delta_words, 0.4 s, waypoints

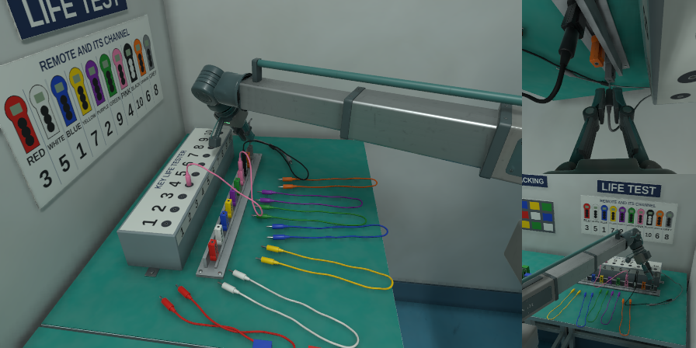R -57 442 912, 31 82 48, -87 5 48, 10. Base. Camera 538, -2 53 85, 100 4 0

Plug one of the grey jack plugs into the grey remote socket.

R down 12 tipaway 0 close 10 B500500500
